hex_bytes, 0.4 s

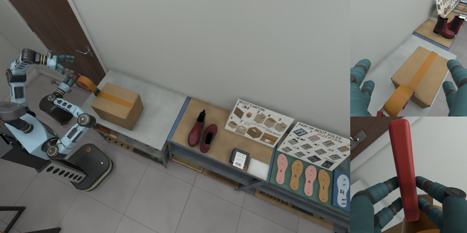R -783 1113 898, 39 0 92, 52 -82 -22, 15, tips 18 -16 131, 19 15 130, -19 19 130, -19 -12 130. L -678 919 831, 80 57 18, 22 0 -98, 110, tips 19 64 131, 19 -63 131, -19 -63 131, -19 63 131. Base. Camera 1482, 0 89 45, 100 0 0

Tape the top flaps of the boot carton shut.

8077EB80780E7FC7E6FFF80080080080080C80D7FA8088248008247C58027FA80680080080002A800800800800800800800800800800800800800800800
